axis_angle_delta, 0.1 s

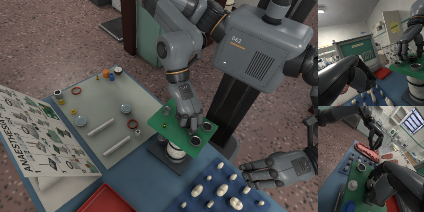R 501 -30 228, 0 -1 -100, 43 90 -1, 47, tips 17 15 123, 26 79 125, 6 78 125, -13 40 67. L 529 178 235, 23 -53 -82, -84 31 -44, 0, tips 16 -38 123, 24 -49 124, 6 -50 124, -13 -51 121. Base. Camera 849 101 723, -53 -35 -77, -62 78 7

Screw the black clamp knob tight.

right position: 0.1 -0.2 0.0; rotation: 0.02 0.03 1.00 23.5; gripper: 4.7; thumb: 0.0 -0.1 0.0; index: 0.0 0.0 0.0; middle: 0.0 0.0 0.0; ring: 0.0 0.0 -0.1
left position: 0.1 -0.1 0.0; thumb: 0.0 -0.3 -0.1; index: 0.0 -0.3 0.0; middle: 0.0 0.0 -0.1; ring: -0.1 -0.1 0.0
base: 0.0 0.0 0.0
